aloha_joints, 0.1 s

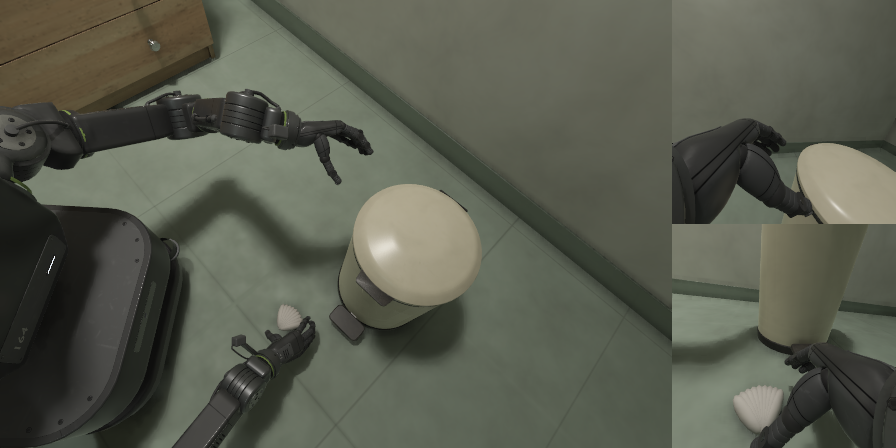R joints 42 32 -75 89 -140 25 -124, 508 7 59, -8 55 -83, 95 30 10, 81, tips 12 -15 101, 17 90 104, 3 94 103, -10 94 100, -24 91 83. L joints 46 44 -24 115 24 -76 98, 621 250 428, 66 -48 -58, -66 -73 -15, 70, tips 12 2 105, 18 -80 106, 3 -80 106, -11 -81 102, -23 -82 89. Torso joints 11. Camera 558 -106 925, 7 42 -90, 100 2 8
[0.806, 0.776, -0.421, 2.002, 0.425, -1.325, 1.704, 0.86, 0.012, 0.002, 0.105, 0.018, -0.080, 0.106, 0.003, -0.080, 0.106, -0.011, -0.081, 0.102, -0.023, -0.082, 0.089, 0.728, 0.558, -1.304, 1.556, -2.452, 0.432, -2.166, 1.00, 0.012, -0.015, 0.101, 0.017, 0.090, 0.104, 0.003, 0.094, 0.103, -0.010, 0.094, 0.100, -0.024, 0.091, 0.083, 0.011]

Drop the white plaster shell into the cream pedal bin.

[0.805, 0.776, -0.421, 2.003, 0.425, -1.324, 1.704, 0.87, 0.013, 0.002, 0.105, 0.018, -0.080, 0.106, 0.003, -0.080, 0.106, -0.011, -0.081, 0.102, -0.023, -0.081, 0.090, 0.692, 0.454, -1.305, 1.432, -2.509, 0.393, -2.170, 1.00, 0.013, -0.009, 0.104, 0.017, 0.089, 0.105, 0.003, 0.089, 0.106, -0.010, 0.090, 0.103, -0.023, 0.088, 0.086, 0.011]
